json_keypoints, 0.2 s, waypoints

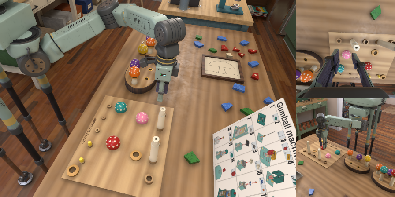R 749 -46 184, -1 1 -100, -3 -100 -1, 36. Base. Camera 759 -581 689, -8 70 -71, 99 15 5
{"arm": {"points": [750.3, -47.1, 303.7, 750.1, -18.2, 183.9, 748.6, -74.2, 183.5]}, "base": [0.0, 0.0, 0.000]}

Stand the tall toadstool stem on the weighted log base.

{"arm": {"points": [761.0, -79.2, 292.5, 762.6, -51.1, 172.5, 759.4, -107.1, 172.5]}, "base": [0.1, 0.0, 0.000]}
